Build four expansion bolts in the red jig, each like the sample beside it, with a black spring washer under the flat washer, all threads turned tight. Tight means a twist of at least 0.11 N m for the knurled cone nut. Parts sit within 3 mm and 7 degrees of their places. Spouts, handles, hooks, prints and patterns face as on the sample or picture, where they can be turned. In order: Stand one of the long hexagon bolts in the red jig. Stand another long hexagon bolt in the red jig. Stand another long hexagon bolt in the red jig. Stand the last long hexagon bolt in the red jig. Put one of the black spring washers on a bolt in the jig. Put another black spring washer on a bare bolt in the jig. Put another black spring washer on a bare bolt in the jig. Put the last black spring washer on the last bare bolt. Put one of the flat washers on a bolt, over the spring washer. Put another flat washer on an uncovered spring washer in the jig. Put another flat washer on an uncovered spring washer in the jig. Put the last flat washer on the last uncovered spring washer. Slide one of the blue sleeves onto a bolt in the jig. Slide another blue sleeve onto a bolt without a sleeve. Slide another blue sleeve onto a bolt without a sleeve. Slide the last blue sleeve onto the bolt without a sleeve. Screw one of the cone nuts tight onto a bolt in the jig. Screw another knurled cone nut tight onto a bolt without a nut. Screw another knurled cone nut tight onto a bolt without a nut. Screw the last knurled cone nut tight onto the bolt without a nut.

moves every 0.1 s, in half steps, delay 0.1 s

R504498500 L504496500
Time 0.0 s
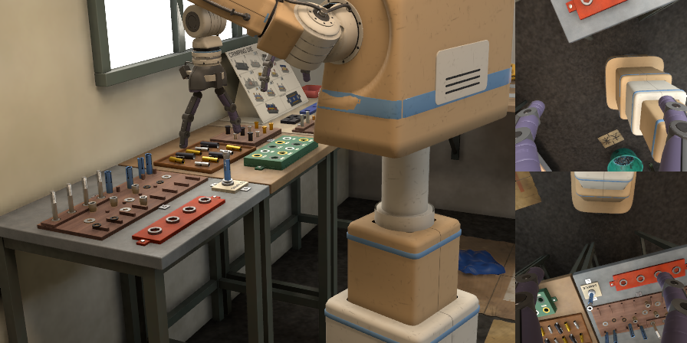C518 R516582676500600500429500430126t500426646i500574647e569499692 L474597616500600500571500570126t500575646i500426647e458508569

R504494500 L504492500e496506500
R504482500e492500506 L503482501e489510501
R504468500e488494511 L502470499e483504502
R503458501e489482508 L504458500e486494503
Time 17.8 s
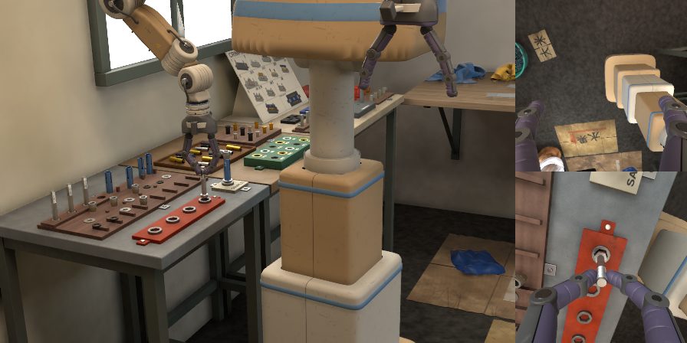C518 R462641693502600500596498473006t500489646i500512646e419531704 L559559537500600500416500554126t500575646i500426647e610481527

R503504501
R503504501
R504504503
R503504501
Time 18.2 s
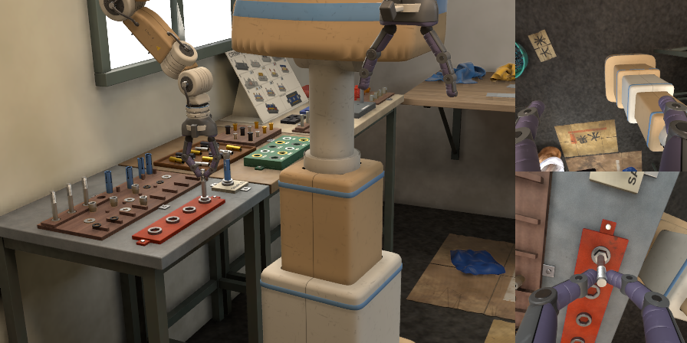C518 R462643693502600500596498473006t500489646i500512646e419532704 L559559537500600500416500554126t500575646i500426647e610481527

R501506502
R501506502
hold
hold
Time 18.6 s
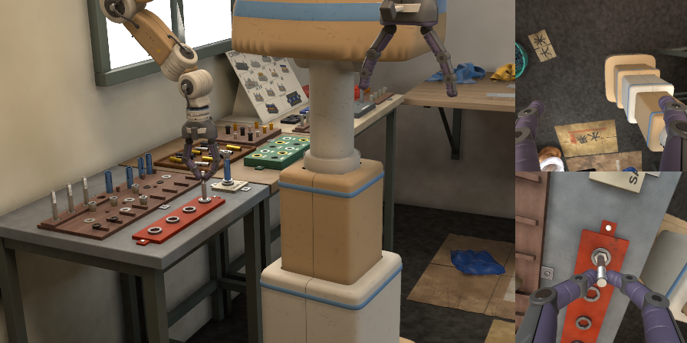C518 R462644693502600500596498473006t500489646i500512646e420534703 L559559537500600500416500554126t500575646i500426647e610481527

Rt500507497i500489496
Rt500503499i500496499
Rt500499500i500501500
Rt500497500i500503500
Rt500495500i500505500
Rt500492500i500508500
R503498501i500506500
Ri500503500
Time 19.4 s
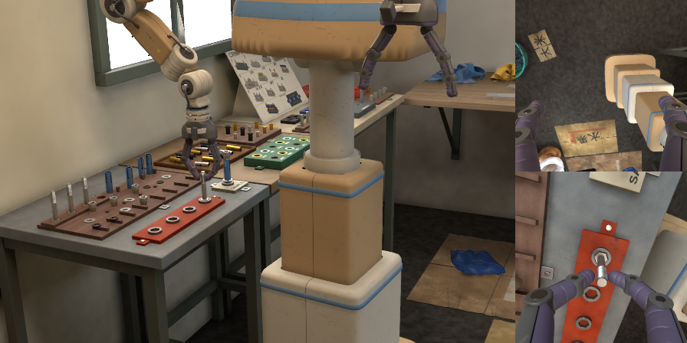C518 R462644693502600500596498473017t500483646i500517646e420534703 L559559537500600500416500554126t500575646i500426647e610481527

R503496501t500499500
R503486501
R500472500
R489456501
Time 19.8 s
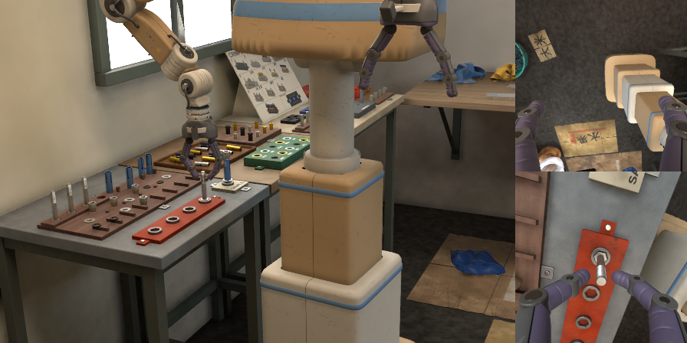C518 R462643693502600500596498473024t500479646i500520646e419533704 L559559537500600500416500554126t500575646i500426647e610481527

R473450501498502501500
R444464500498506501500
R420486499500508500500
R407496500500508500500
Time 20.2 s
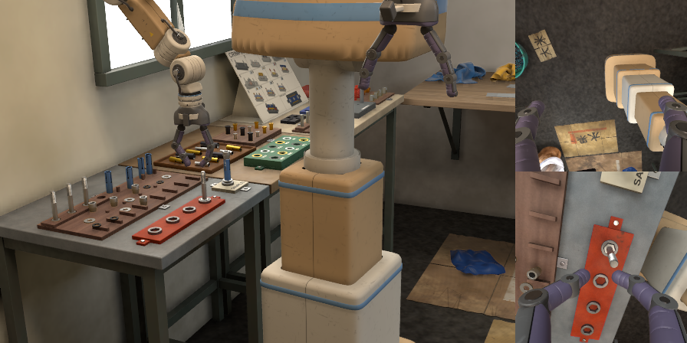C518 R455635693501600500596499471024t500479646i500520646e417521708 L560559537500600500416500554126t500575646i500426647e610481527

R402498498500508500500
R402498498501508502500
R404496499501510502500
R406496498500510500500
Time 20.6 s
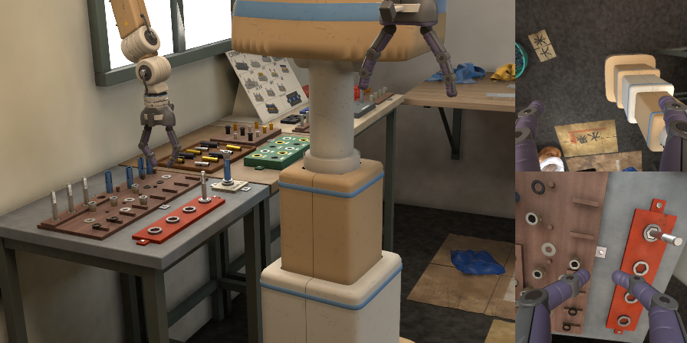C518 R434634692501600500594499465024t500479646i500520646e417512710 L559559537500600500416500554126t500575646i500426647e610481527

R404498499500508500500
R404498499501508502500
R405498496501508502500
R408498497501508502500
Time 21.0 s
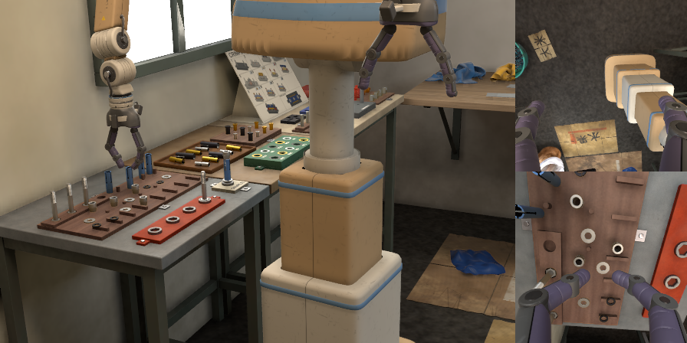C518 R412634691501600500591499459024t500479646i500520646e416511709 L559559537500600500416500554126t500575646i500426647e610481527

R410498498501508502500
R424496497501506502500
R438496499501504502500
R462504500
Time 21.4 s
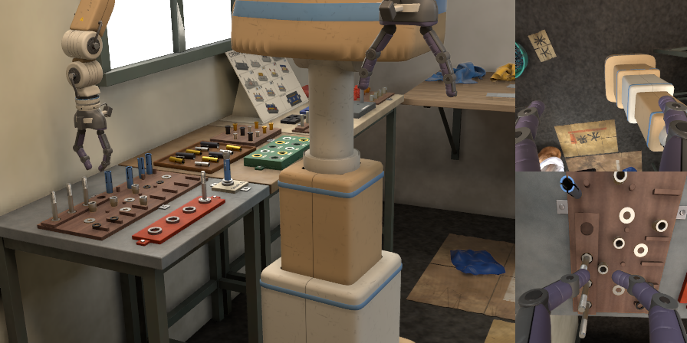C518 R392634691501600500589499454024t500479646i500520646e414514705 L559559537500600500416500554126t500575646i500426647e610481527

R479508500499502503500
R494504501
R501500502
hold
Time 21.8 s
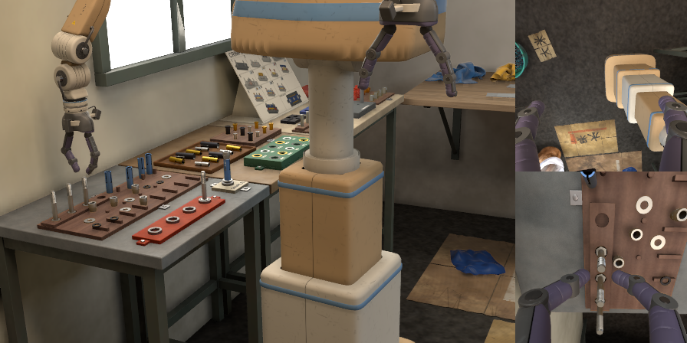C518 R386636690500600499588500452024t500479646i500520646e413517702 L559559537500600500416500554126t500575646i500426647e610481527

hold
R503506501
R503516501
R503522501
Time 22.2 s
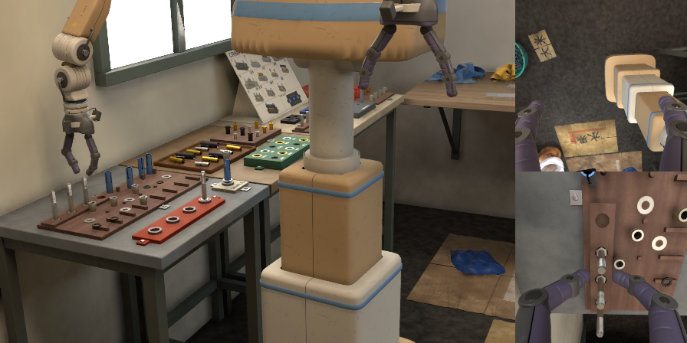C518 R386638690500600500588500452024t500479646i500520646e413518702 L559559537500600500416500554126t500575646i500426647e610481527

R504524500
R502520499500500500500
R503516501
R504508500
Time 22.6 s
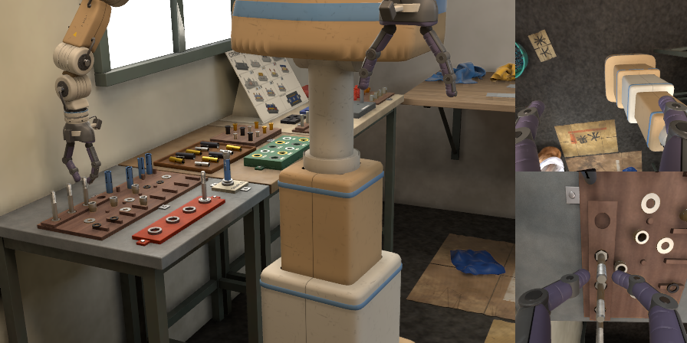C518 R386643690500600500588500452024t500479646i500520646e413523699 L559559537500600500416500554126t500575646i500426647e610481527

hold
R503496501
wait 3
Rt500505500i500495500
hold
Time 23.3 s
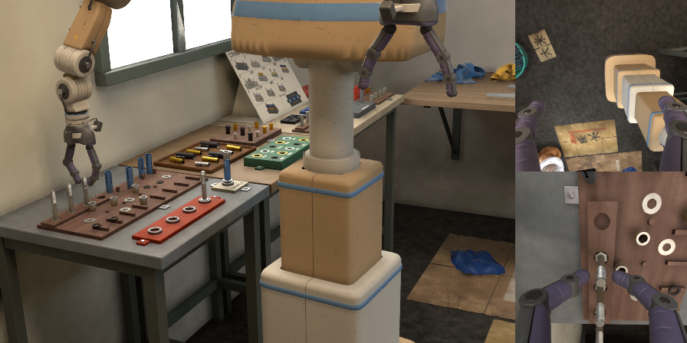C518 R386644690500600500588500452024t500479646i500520646e413524698 L559559537500600500416500554126t500575646i500426647e610481527

Ri500495500
Rt500505500i500495500
Ri500495500
Rt500504500i500495500
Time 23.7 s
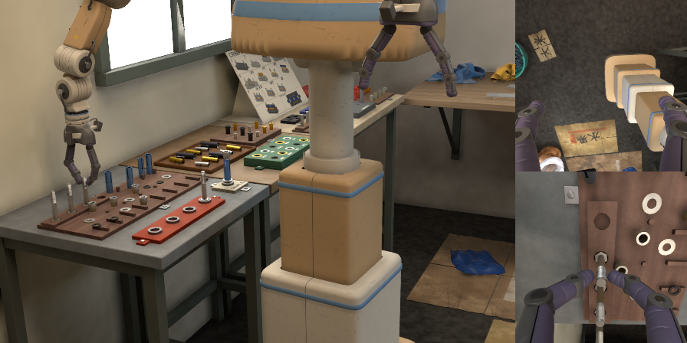C518 R386644690500600500588500452013t500485646i500515647e413524698 L559559537500600500416500554126t500575646i500426647e610481527

Rt500501500i500499500
Rt500504498i500494497
Rt500508496i500488494
Rt500511495i500484492
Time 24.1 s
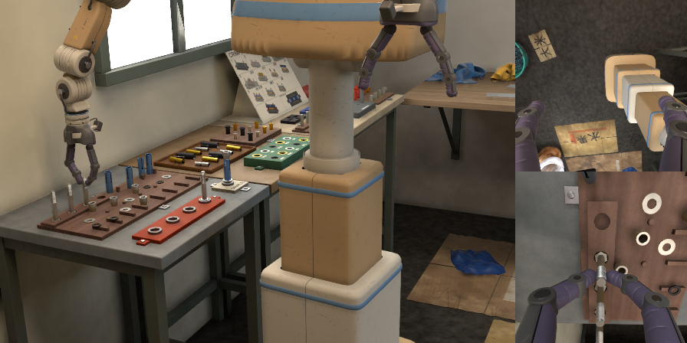C518 R386644690500600500588500452009t500487646i500512647e413524698 L559559537500600500416500554126t500575646i500426647e610481527

R503492501t500510496
R503486501i500485494
R503480501
R503474501
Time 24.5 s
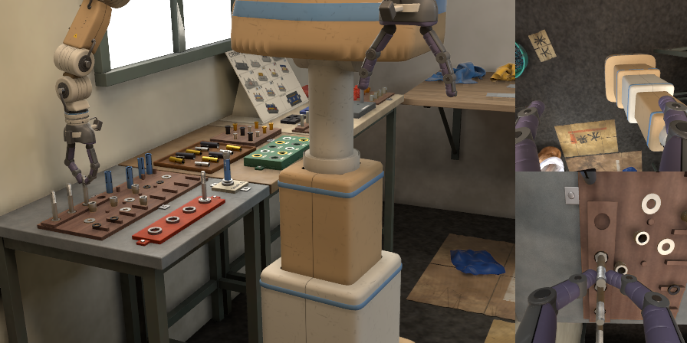C518 R386643690500600500588500452006t500488645i500511646e413523699 L559559537500600500416500554126t500575646i500426647e610481527

R514466497500496500500
R533458494500492500500
R560466489500488500500
R586484484500484500500
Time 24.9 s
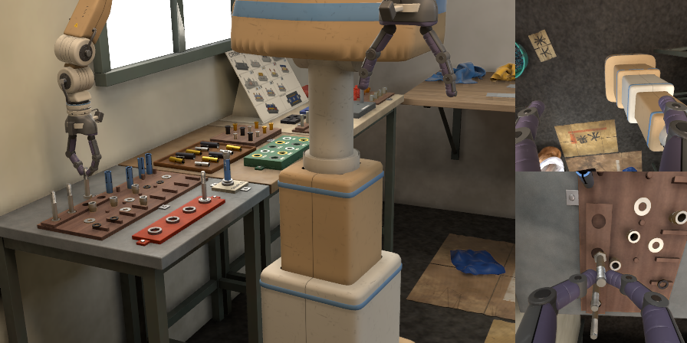C518 R389636690500600500589500455006t500488645i500511646e414517703 L559559537500600500416500554126t500575646i500426647e610481527

R602498480500480500500
R609500479499480498500
R608500481499480498500
R607500480500478500500
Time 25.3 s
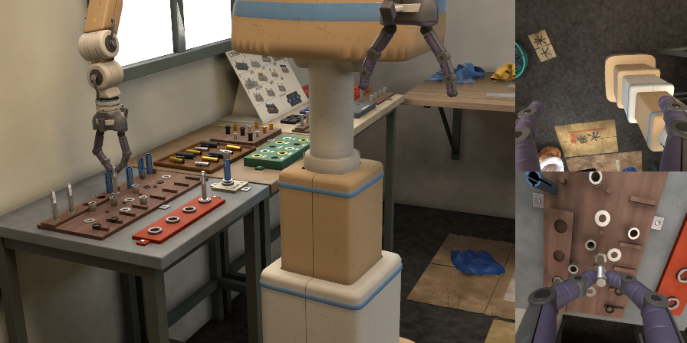C518 R410635686499600500595500468006t500488645i500511646e415513707 L559559537500600500416500554126t500575646i500426647e610481527

R608502477500478500500
R609502479499480498500e496528484
R605500480499480498500e494532476
R600500479499480498500e499542476
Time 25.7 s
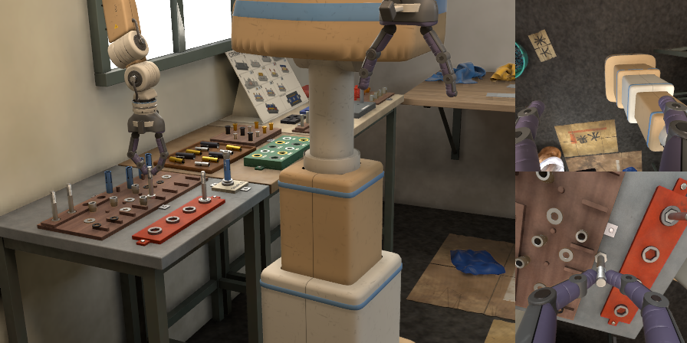C518 R433636681500600500599500483006t500488645i500511646e415517705 L559559537500600500416500554126t500575646i500426647e610481527

R585500485499486498500
R566502488500492500500
R544506493500494500500
R523510497
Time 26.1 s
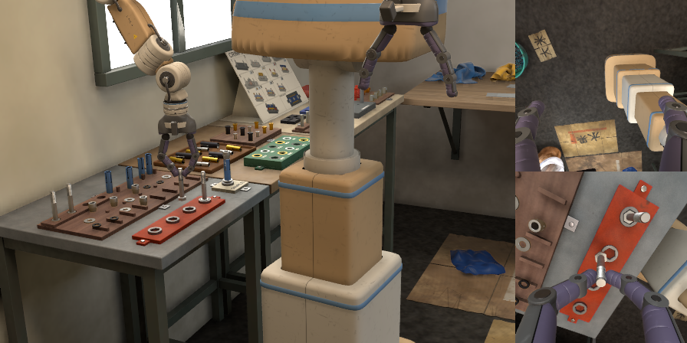C518 R451637677500600500600500494006t500488645i500511646e415526701 L559559537500600500416500554126t500575646i500426647e610481527

R509508500
hold
hold
hold
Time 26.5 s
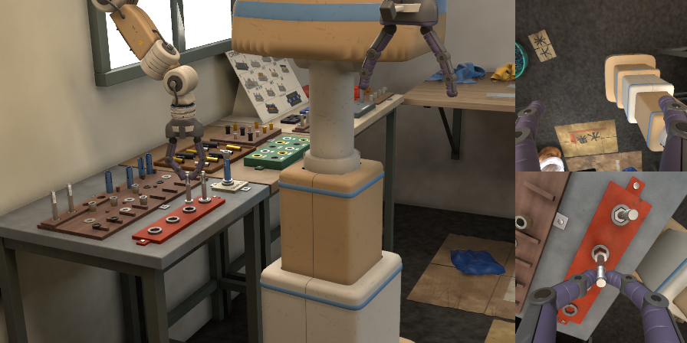C518 R454639677500600500600500496006t500488645i500511646e415529699 L559559537500600500416500554126t500575646i500426647e610481527

R501502502500506500500
R500506500500510500500
R500508500499512498500
R501508502501512497500
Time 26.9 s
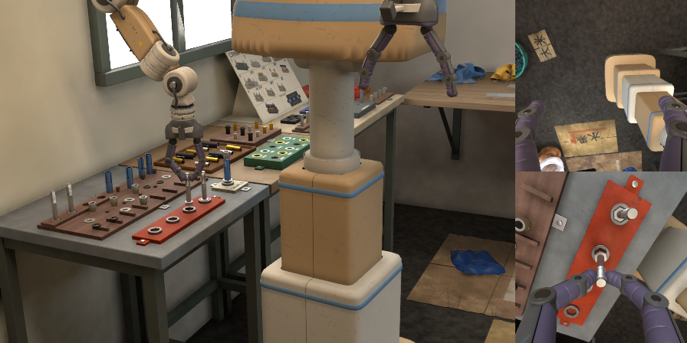C518 R454639676500600500600499492006t500488645i500511646e416530699 L559559537500600500416500554126t500575646i500426647e610481527

R501506502
R501504502
R503504501
R503504501
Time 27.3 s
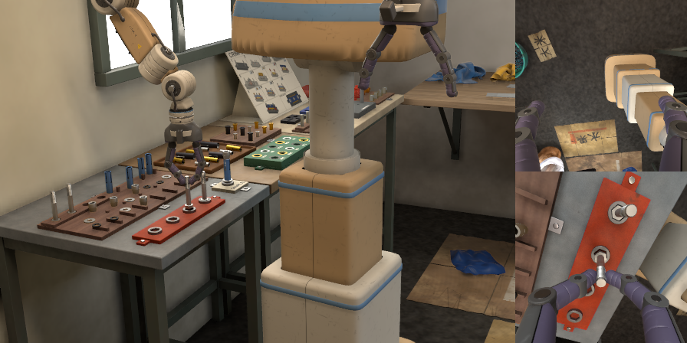C518 R453641677502600500599498487006t500488645i500511646e416530698 L559559537500600500416500554126t500575646i500426647e610481527

R503504501
R501504502
R501506502
R503506501
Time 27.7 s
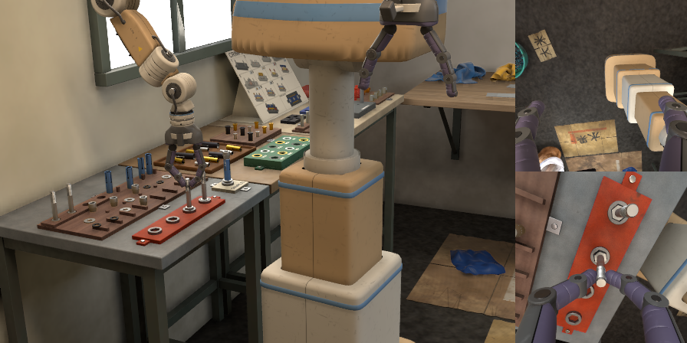C518 R454643677502600500599498487006t500488645i500511646e416532698 L559559537500600500416500554126t500575646i500426647e610481527

R503502501
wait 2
Rt500505498i500493497
Rt500499500i500499500
Rt500498500i500502500
Rt500496500i500504500
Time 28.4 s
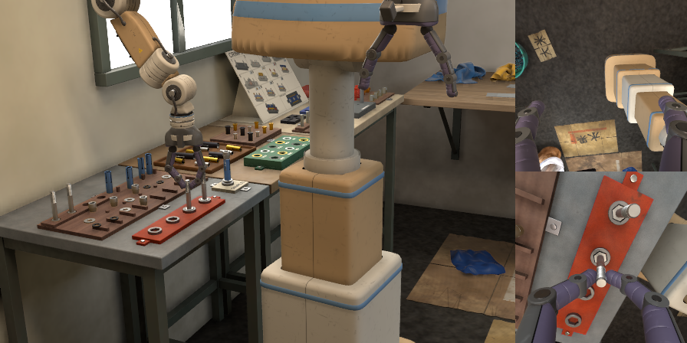C518 R454644677502600500599498487007t500488646i500512646e416532697 L559559537500600500416500554126t500575646i500426647e610481527

Rt500493500i500508500
hold
hold
hold
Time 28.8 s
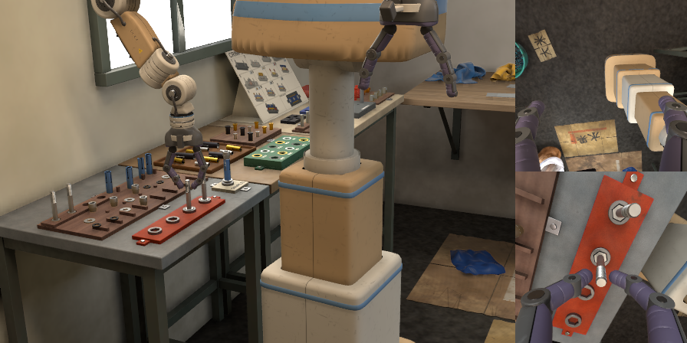C518 R454644677502600500599498487020t500481646i500518646e416532697 L559559537500600500416500554126t500575646i500426647e610481527

R503490501
R503476501
R489462501498502501500
R471450502498506501500
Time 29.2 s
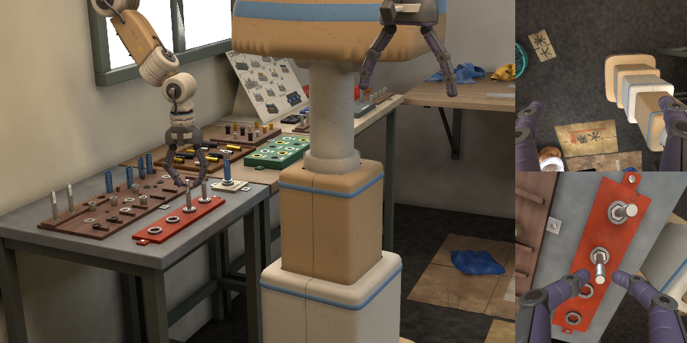C518 R454642676502600500599498487024t500480646i500520647e416531698 L559559537500600500416500554126t500575646i500426647e610481527

R446456504500508500500
R416478504500512500500
R400494503501514502500
R395498503501516502500
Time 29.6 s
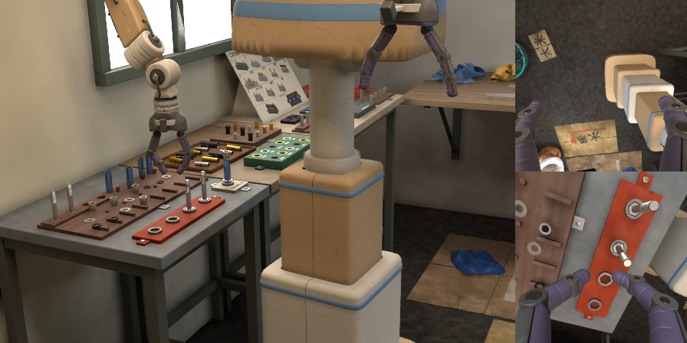C518 R442634677501600499598499480024t500480646i500520647e415520703 L560559537500600500416500554126t500575646i500426647e610481527

R394498504501516502500
R394498504500516500500
R395498503500514500500
R393496503501516502500
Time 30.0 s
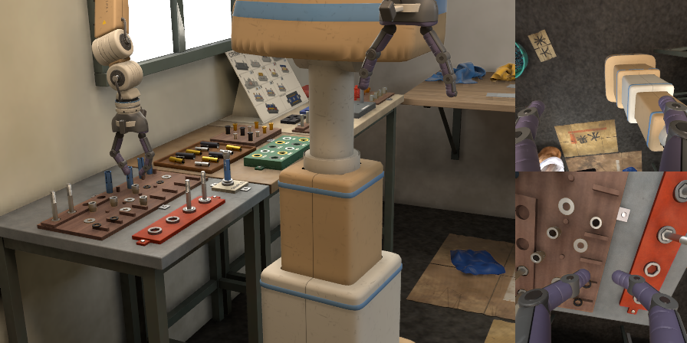C518 R418634677501600499595499469024t500480646i500520647e414515705 L559559537500600500416500554126t500575646i500426647e610481527

R399496502501516502500
R397498503501514502500
R404498503501512502500
R417496501501512502500
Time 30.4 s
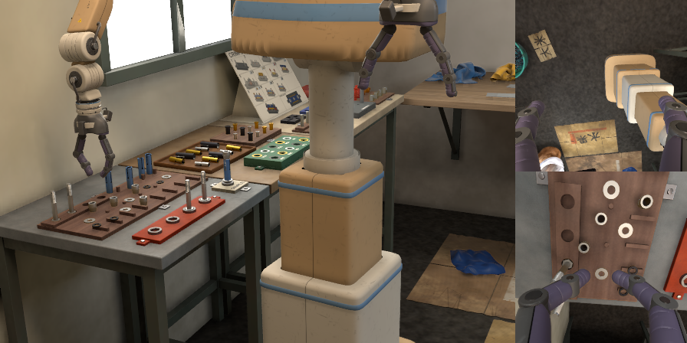C518 R395634677501600500591499458024t500480646i500520647e413517701 L559559537500600500416500554126t500575646i500426647e610481527

R442500501501508502500e493516465
R462506502502504504500
R482506500
R496502502
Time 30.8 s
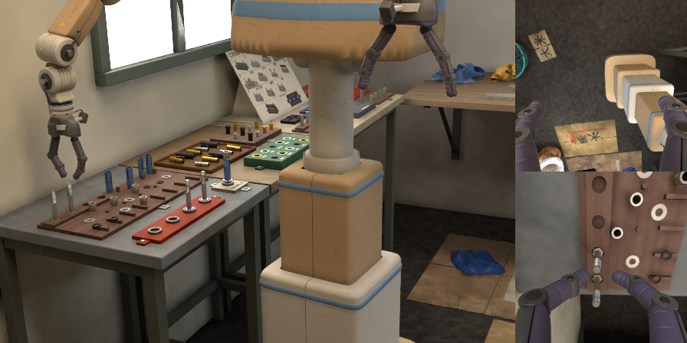C518 R380635677501600500588499453024t500480646i500520647e411521694 L559559537500600500416500554126t500575646i500426647e610481527

hold
hold
hold
R503506501
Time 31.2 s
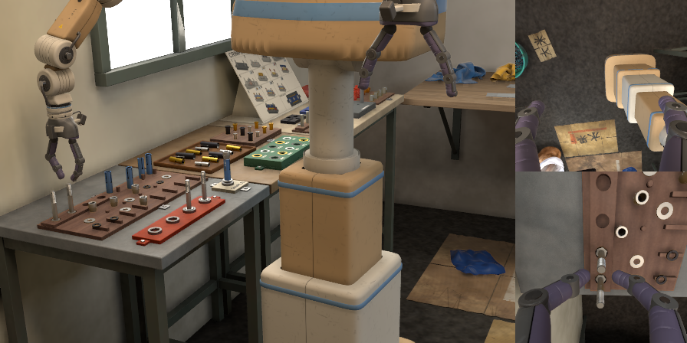C518 R379636678500600500588500453024t500480646i500520647e411522693 L559559537500600500416500554126t500575646i500426647e610481527

R503516501
R504522500
R503524501
R503520501
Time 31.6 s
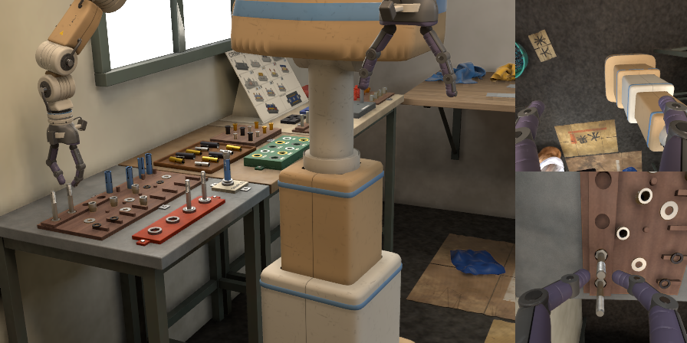C518 R379640678500600500588500453024t500480646i500520647e411525691 L559559537500600500416500554126t500575646i500426647e610481527

R504514503
R503506501
R503500501
hold
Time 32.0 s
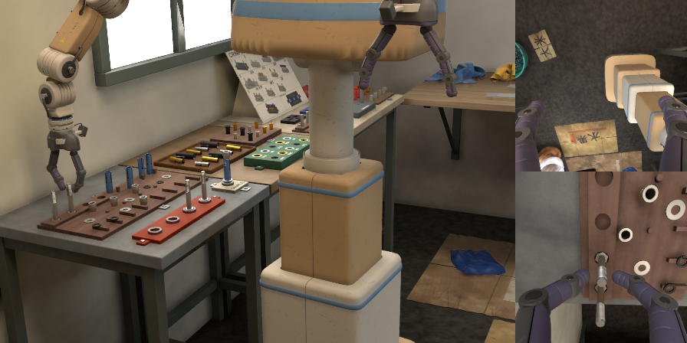C518 R379644678500600500588500453024t500480646i500520647e412528689 L559559537500600500416500554126t500575646i500426647e610481527

hold
Rt500504500i500495500
hold
Rt500504500i500495500
Rt500504500i500495500
Rt500504500i500495500
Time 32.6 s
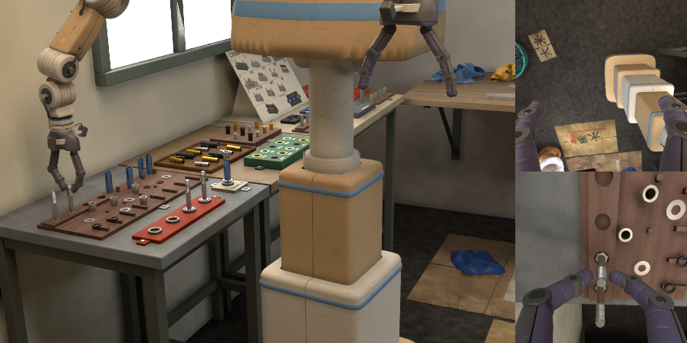C518 R379644678500600500588500453016t500483646i500516647e412528689 L559559537500600500416500554126t500575646i500426647e610481527

Rt500504500i500495500
Rt500504500i500495500
Rt500501500i500497499
Rt500505498i500491496
